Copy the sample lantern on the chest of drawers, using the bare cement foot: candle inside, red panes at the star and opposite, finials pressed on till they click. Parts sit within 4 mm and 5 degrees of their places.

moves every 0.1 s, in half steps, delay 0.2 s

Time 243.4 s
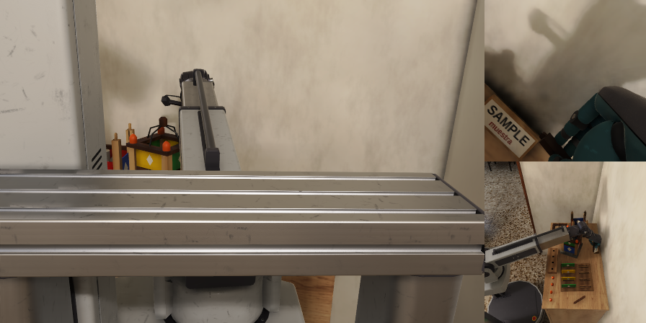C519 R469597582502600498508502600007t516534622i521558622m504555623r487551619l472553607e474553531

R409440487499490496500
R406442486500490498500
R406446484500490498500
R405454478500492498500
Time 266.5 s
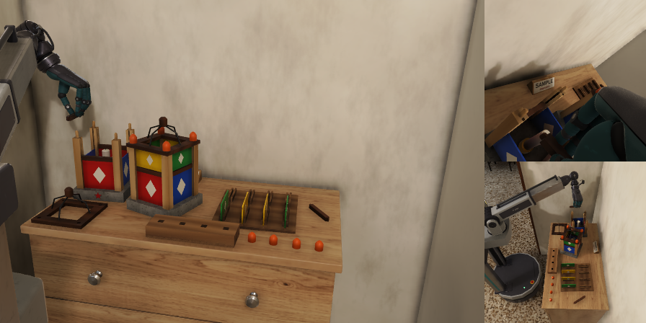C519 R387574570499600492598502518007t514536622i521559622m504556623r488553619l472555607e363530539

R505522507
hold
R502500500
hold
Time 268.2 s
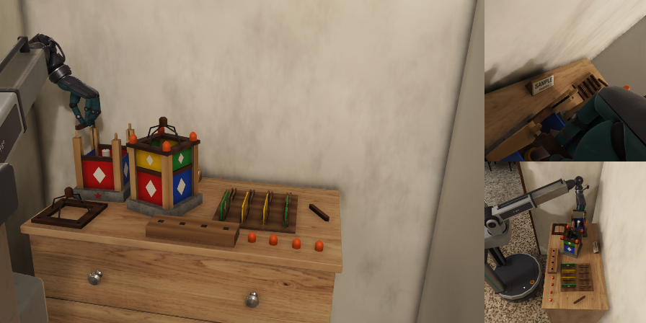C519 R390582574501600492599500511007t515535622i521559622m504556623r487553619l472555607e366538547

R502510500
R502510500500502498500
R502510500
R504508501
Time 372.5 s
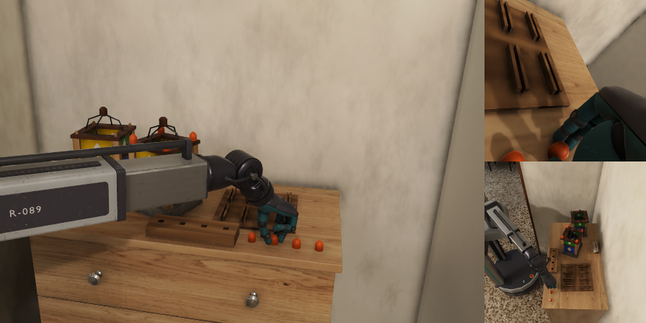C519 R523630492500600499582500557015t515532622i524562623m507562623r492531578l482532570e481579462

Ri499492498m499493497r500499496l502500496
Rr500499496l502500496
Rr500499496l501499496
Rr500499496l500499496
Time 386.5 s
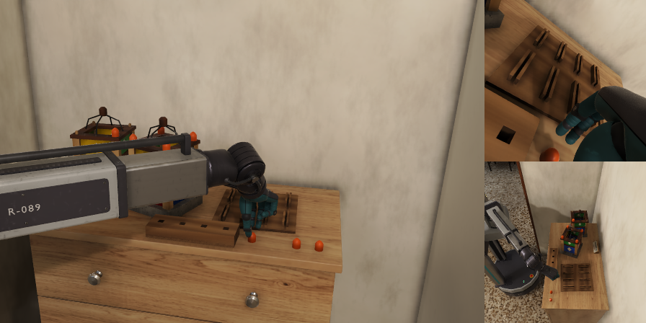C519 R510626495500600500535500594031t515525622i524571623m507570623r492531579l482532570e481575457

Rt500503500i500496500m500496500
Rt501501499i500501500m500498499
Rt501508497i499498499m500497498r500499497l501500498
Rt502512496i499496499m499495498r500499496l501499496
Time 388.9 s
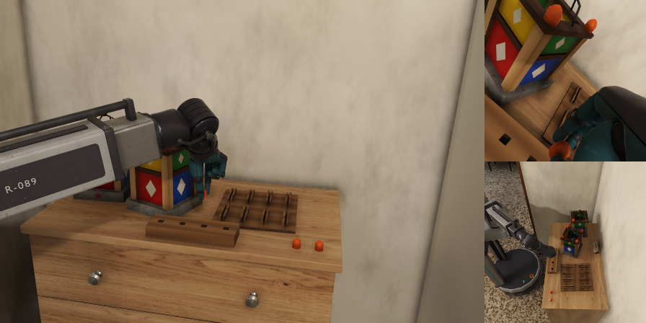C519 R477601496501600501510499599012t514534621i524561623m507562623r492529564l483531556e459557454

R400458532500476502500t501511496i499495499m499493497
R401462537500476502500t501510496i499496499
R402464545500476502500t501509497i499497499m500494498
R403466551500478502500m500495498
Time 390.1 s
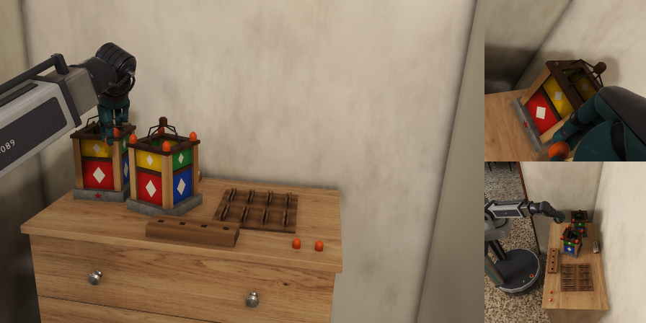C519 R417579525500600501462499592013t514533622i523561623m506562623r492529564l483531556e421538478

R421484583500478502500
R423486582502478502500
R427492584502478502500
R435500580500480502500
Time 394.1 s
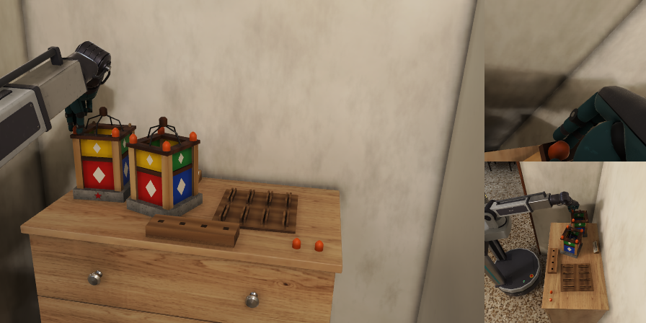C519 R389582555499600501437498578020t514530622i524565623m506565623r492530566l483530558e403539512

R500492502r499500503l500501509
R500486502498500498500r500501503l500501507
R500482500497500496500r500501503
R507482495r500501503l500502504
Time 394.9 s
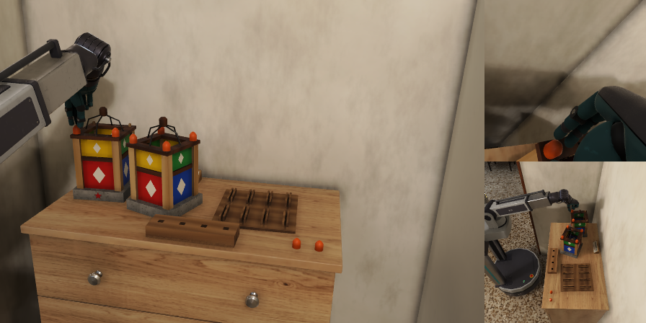C519 R391577553500600500437500578023t514529622i524566623m506567623r492531576l482532569e403535512

R502516500
R500520502
R502520502
R502520502
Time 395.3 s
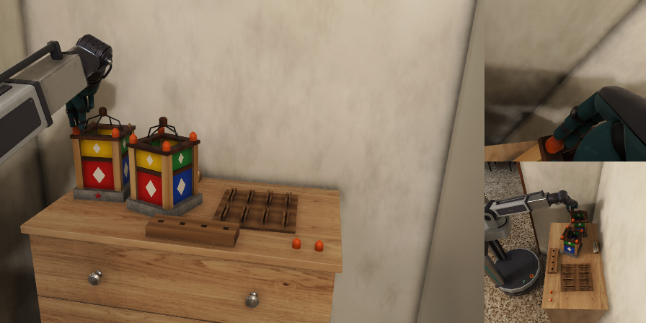C519 R392578552500600500437500578023t514529622i524566623m506567623r492531578l482533570e404536510

R502514502i499501500
R502504502
R502492502i499502500m501499500
R502492502
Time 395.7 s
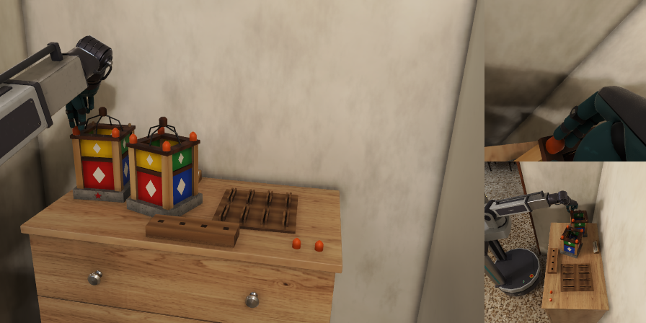C519 R392579552500600501437499578023t514529622i524566623m506567623r492531578l482533570e404537510

hold
Ri500499500
hold
hold
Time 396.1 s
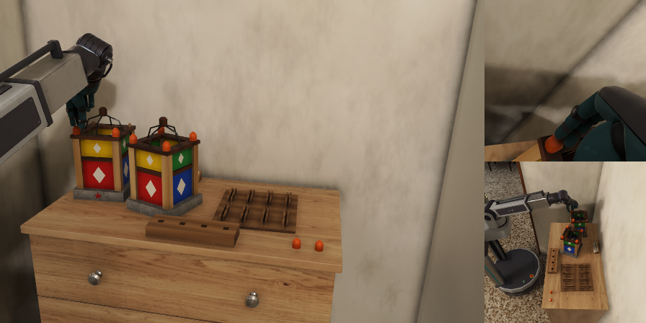C519 R392577552500600500437500578023t514529622i523567623m507567623r492531578l482533570e405535510

R502482500t501498500i500502500m499502500
R510464496500502500500t501494500i500506500m499506500
R537462481500506500500t500492500i500508500m500508500
R567470466500512500500
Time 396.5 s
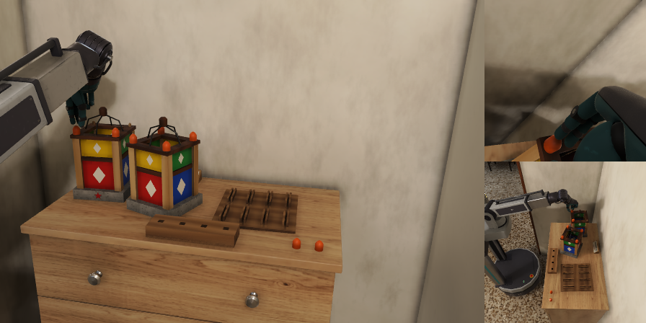C519 R392575551500600500438500578025t515527622i523568623m506568623r492531578l482533570e405534510

R586478455500514500500
R591486452500516500500
R593492451500516500500
R595494451500516500500
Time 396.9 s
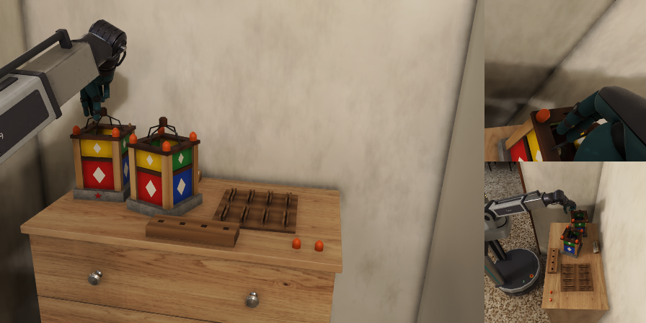C519 R407569544500600501444500583039t515521622i523575623m507575623r492531578l482533570e414528503

R597496451500516500500
R597498451500518498500
R595502451500518498500
R595506453500516500500
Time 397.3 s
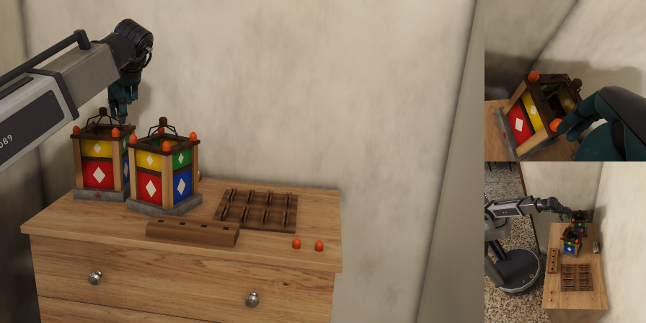C519 R427567533500600502455498589039t515520622i523575623m507575623r492531578l482533570e428527491

R598512455498516500500
R598516459498516498500
R597520461500516498500
R595524461500518498500
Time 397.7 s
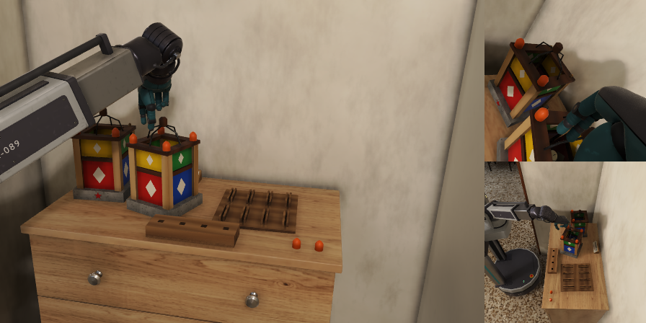C519 R448569522499600501467498594039t515520622i523575623m507575623r492531578l482533570e443528481

R595528461498518498500
R595532463498516498500
R595536465500516498500
R593540466500516500500
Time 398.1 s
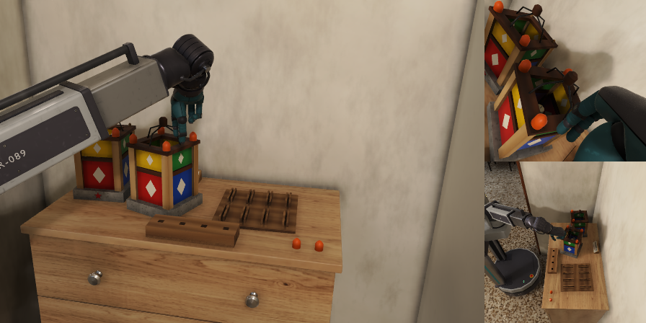C519 R468574514500600501479499598039t515520622i523575623m507575623r492531578l482533570e457532473

R590546466498516500500
R588548469498514498500
R588550469500514498500
R588552471500516498500
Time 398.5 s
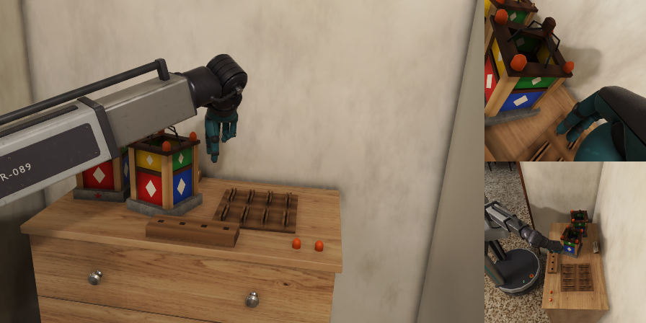C519 R488583506499600501490499599039t515520622i523575623m507575623r492531578l482533570e473539466

R586554471498516498500
R584556471498514498500
R584556471500514498500
R585558473500514498500
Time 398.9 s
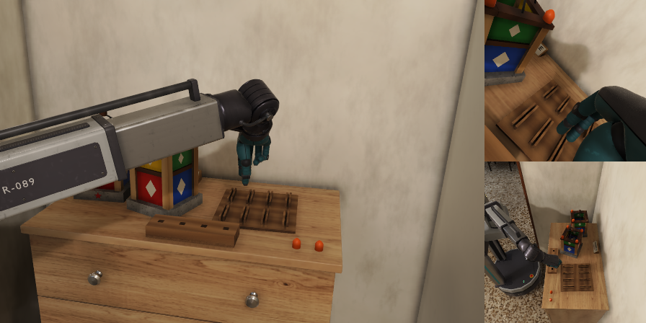C519 R507594499499600501501499600039t515520622i523575623m507575623r492531578l482533570e487548460

R583558474498514498500
R581560474498514498500
R573564477500514498500
R560568482500512498500
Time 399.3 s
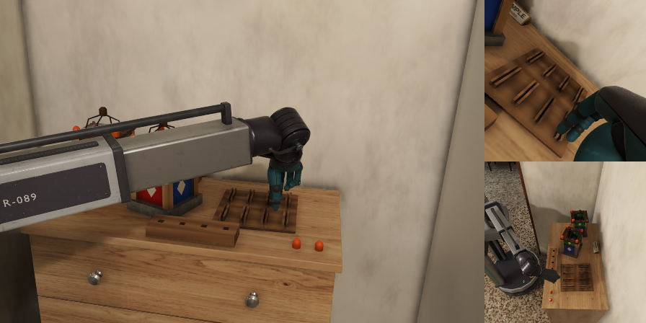C519 R526607493499600500511500599039t515520622i523575623m507575623r492531578l482533570e501558456

R537560490
R515546495
R502524500
R498506502
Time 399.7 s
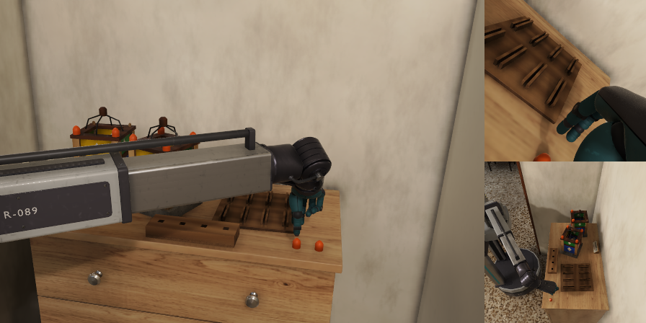C519 R537620489499600500517500599039t515520622i523575623m507575623r492531578l482533570e512570452

hold
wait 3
R494498503
hold
hold
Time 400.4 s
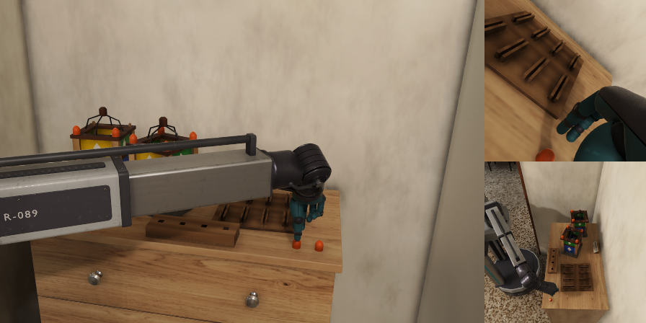C519 R537622489500600500517500598039t515520622i523575623m507575623r492531578l482533570e512573452

hold
R500514500t500504500i500497500m500497500
R500528500t500507500i500494500m500493500
R498534502500502498500t500510500i500491500m500490500
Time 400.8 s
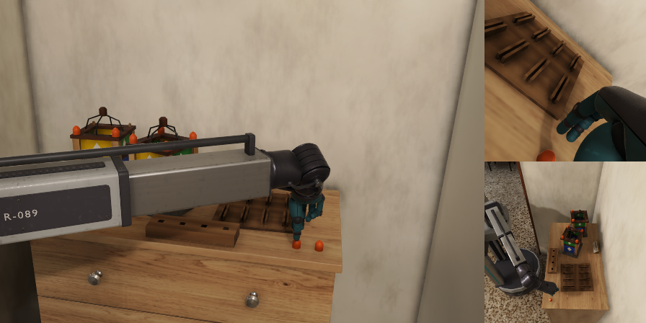C519 R537622489500600500517500598039t515520622i523575623m507575623r492531578l482533570e511573452

R498530502t500511500i500490500m500489500
R498518500t500505500i500496500m500495500
R498508500t500503500i500495500m500496500
Rt500499500i500499500m500499500
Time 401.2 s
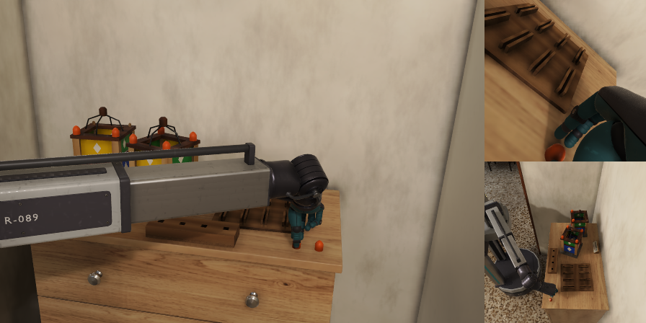C519 R537628489501600500518500598023t515528622i523567623m507566623r492531578l482533570e511578452

Rt501504499i500497500m500497499r500499498l500500499
Rt501510497i500496499m499495498r500499496l501499496
Rt501510496
Rt501511497i499494499m500494498r500499496l502499496
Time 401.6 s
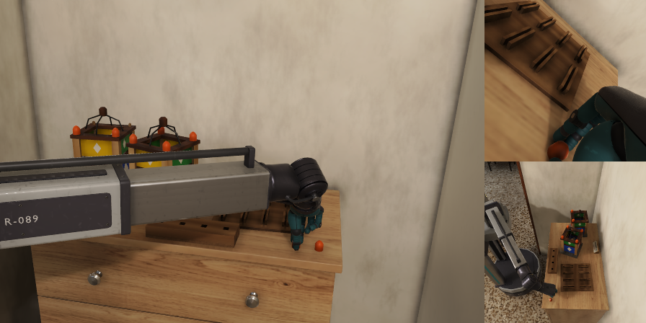C519 R537630489501600500518500598016t515531622i523563623m507562623r492531578l482533570e511579452

R498498502m500494498r500499496l502500496
Rt501509497r500499496l502500496
Rr500499496l501499496
Rt501509497i499495499m500495498r500499496l500499496
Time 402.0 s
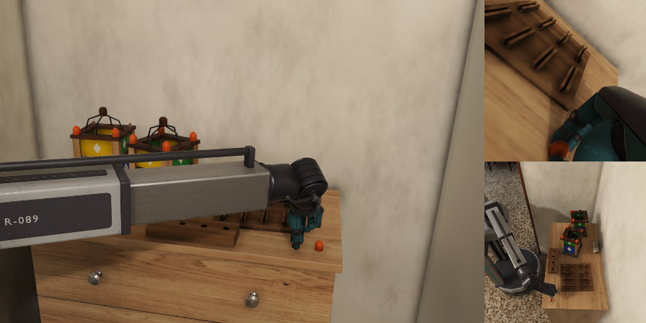C519 R537630489501600500518500598013t515534622i524562623m506561623r492530573l483531565e511579452

hold
R498496502t501508497i499496499m500497499r500499496l500500497
R497480505500498500500r500499496
R492462512r500500496
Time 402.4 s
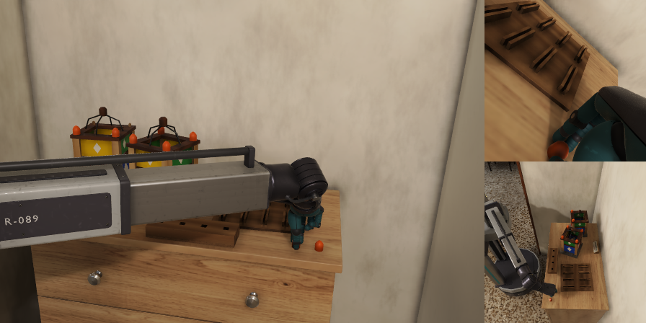C519 R537630489501600500518500598013t515533622i524561623m506560623r492529569l483530560e511579452

R476448535498494500500
R459440558498488500500i500497499
R450442574500484500500
R445444579500484500500i499495499m500496498r499501498
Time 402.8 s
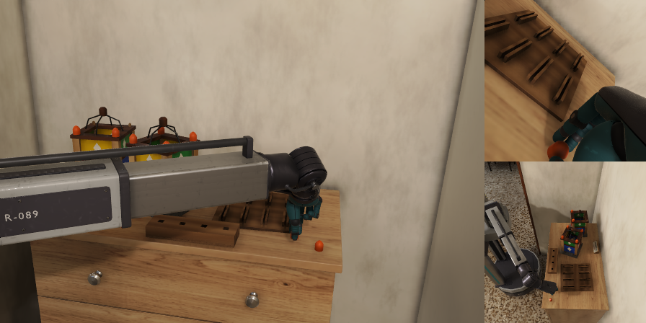C519 R535623492501600500516500599013t515533621i523561623m506561623r492528565l483531557e510573455

R441448581500484502500t501511497i499493499m500494498
R441450581500484502500t501512496m500493497
R441450581500484500500t501514495i499492498r500500498
R439450582500484500500t501513496i499494499
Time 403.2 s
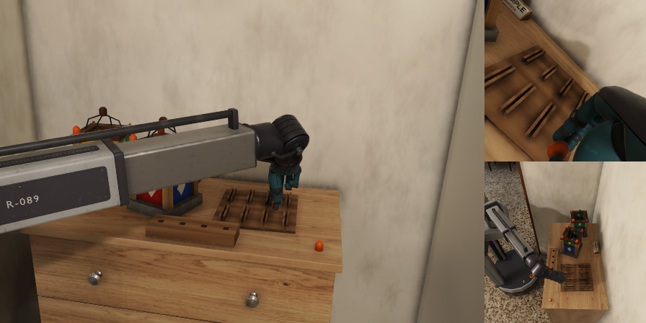C519 R523611507501600499505501600013t515533621i524562623m506561623r492529565l483531557e503563469

R439452582500482502500t501511496m499495498l501500500
R439454580500482502500i499495499
R436456578500484500500t501510497
R434454576502484500500t501509497i499496499m500496498
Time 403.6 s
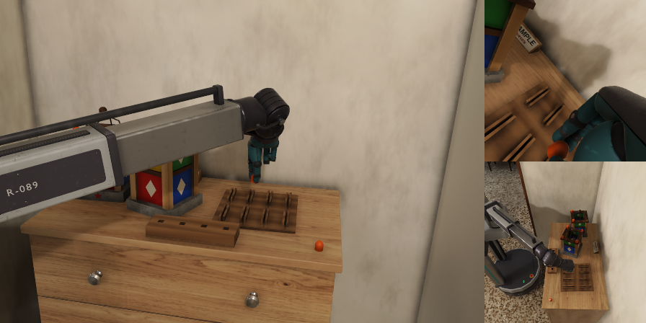C519 R511600524500600499492501600012t515533621i524561623m507560623r492529564l483531557e495553484

R430454577502482502500t501507498i499497499m500497499
R430458575500482502500t500506498l501500502
R428458575500484500500t500507498r499501499
R425460574500484500500t501510497i499494499m500495498
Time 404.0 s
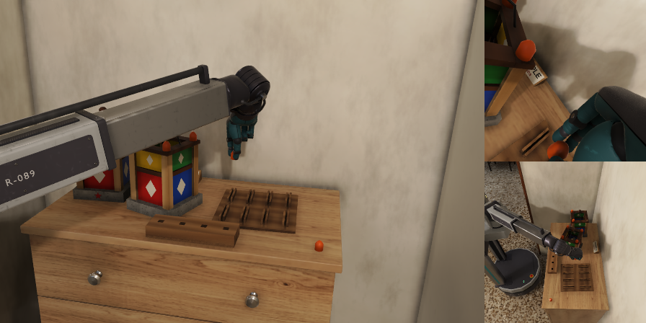C519 R497591540500600499480501598013t515533621i524562623m506560623r492529564l483531556e487545499

R421462571502482502500t501512496i499493499m500494498l500500501
R418466565502482502500r500500498
R413470560500484500500
R408474556500484500500t501509497i499495499m500495498l501501500
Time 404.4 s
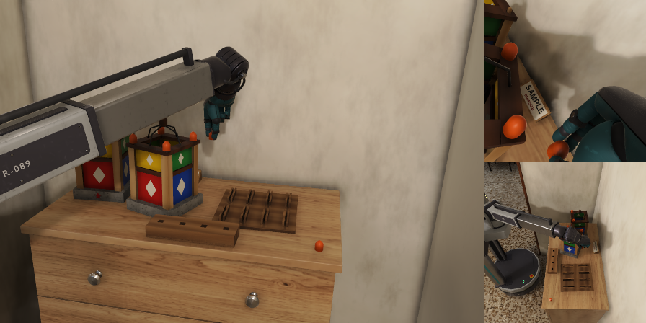C519 R481582556500600499467501595013t515534621i524562623m506561623r492529565l483530557e476538513

R403478551502484502500t501506498i499496499m500497498
R400480546502484502500i499497499r500500499l501500501
R399484540500484500500m500497499r499500500l501500503
R397488538500484500500r499500501
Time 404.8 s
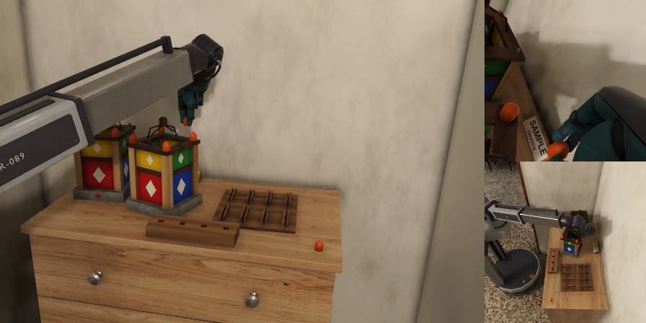C519 R462576567501600500456500590013t515533622i524561623m506560623r492529564l483531557e462533525

R396490534500484502500t501510497i499494499m500496499l501500502
R396492530500484502500t501511496m500495498r500500498l501500500
R399500526502484500500t501512496i498493499m500494498
R406510520502486500500
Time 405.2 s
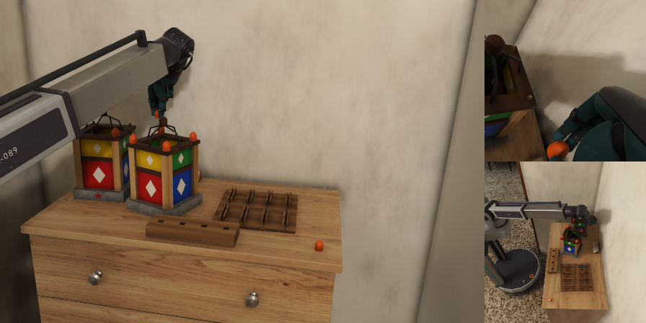C519 R440573575501600500446500584013t515533621i524562623m506560623r492529566l483531558e445530533

R437522513500492502500t501508498i499495499m500496499l501500500
R471530507500496502500
R490522504
R498510502t500508497i499496499m500497498
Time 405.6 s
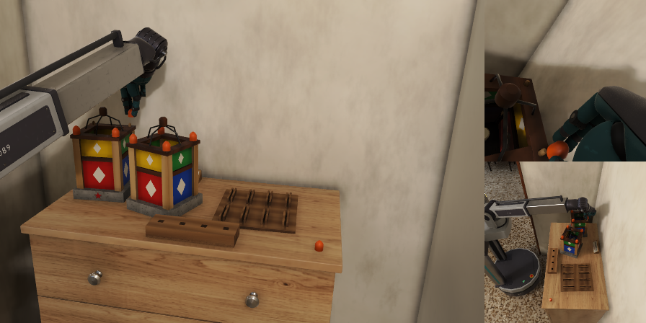C519 R421575579501600501438500579013t515533622i523561623m507560623r492529565l483530557e431532538

Rt500506498i499497500m500498499l501500501
Rr499500500l501501502
Rt501507498r500500501l501501503
hold
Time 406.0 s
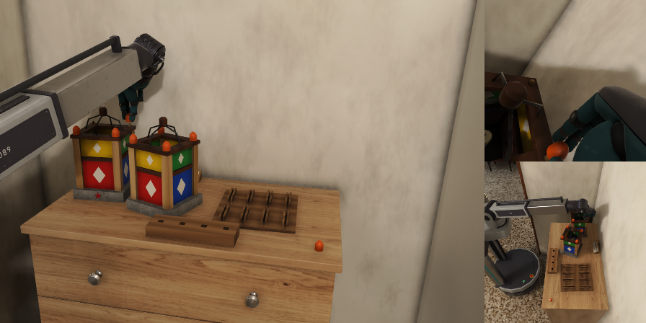C519 R420578580500600501438500578013t514533622i524561623m507560623r492529564l483530557e430535538

R502500500l501500502
hold
R502500500
hold
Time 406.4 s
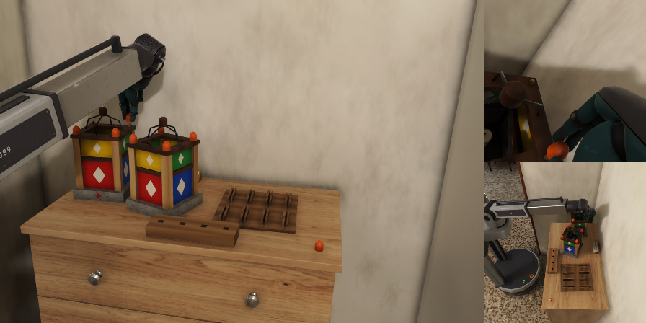C519 R420578580500600501438500578013t514533622i524561623m507561623r492529566l483531559e430535538

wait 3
R498500502
R498504502
R500506502
R500508502
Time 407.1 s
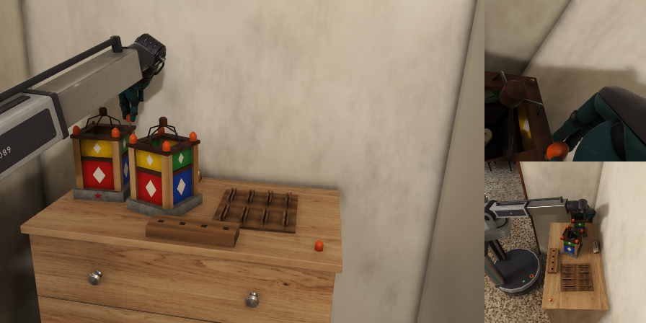C519 R420578580500600501438499578013t514533622i524561623m507561623r492529566l483531559e430535538

R500510500
R500510500
R500508500
R500506502
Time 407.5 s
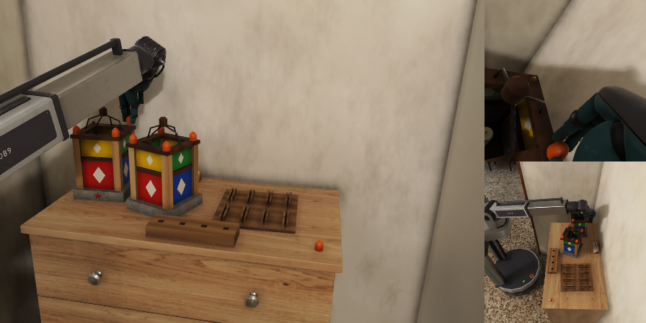C519 R420580580500600501438500578013t514533622i524561623m507561623r492529566l483531559e430536538

R500504502
hold
Rt502508498m500497499
hold
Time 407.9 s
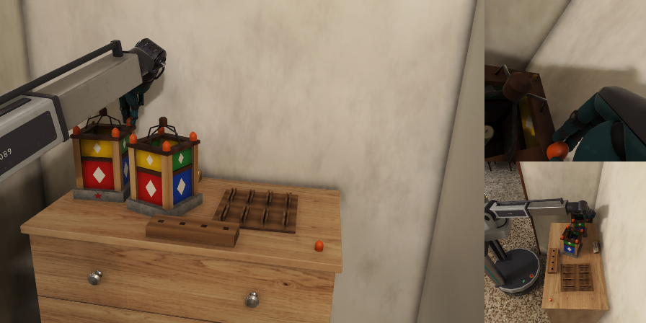C519 R420581580500600501438500578013t514533622i524561623m507561623r492529566l483531559e430538538

Rt501504499i500498500m500498500
R500502500t499500500i500499500m500501500r500500501l499500500
Rt499499500i500501500r500500501l500500501
Rr500500499l501500500
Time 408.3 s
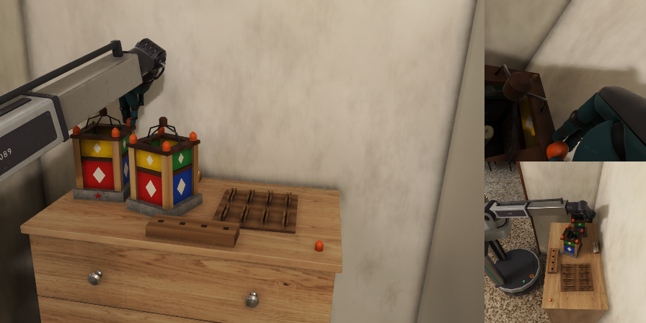C519 R420581580500600501438500578014t515532622i524562623m507561623r492529566l483531559e430538538

Rt500499500i500501500m500501500r500500499l501500500
Rt500499500i500501500m500502500
Rt500496500i500504500m500504500
hold
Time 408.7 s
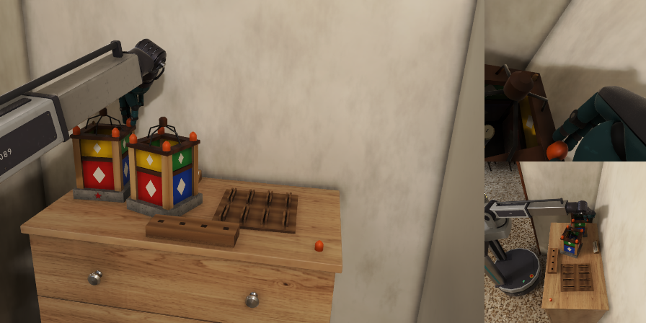C519 R420582580500600501438499578017t514531622i524563623m507562623r493529567l483531559e430538538

Rt500499500m500503500r499500503l500500502
Rt501500500r499501505l500499505
R500496502r499501506l500501508
R498488500r500502505l500502505
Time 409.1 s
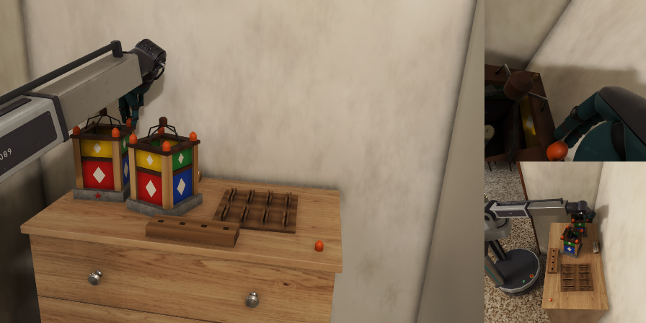C519 R420582580500600501438500578023t514528622i524567623m507566623r492529568l482530560e430538538

R498484500498500498500r500501503l500501504
R503482495r500501503l500501504
R510480488
R513484483r500500502
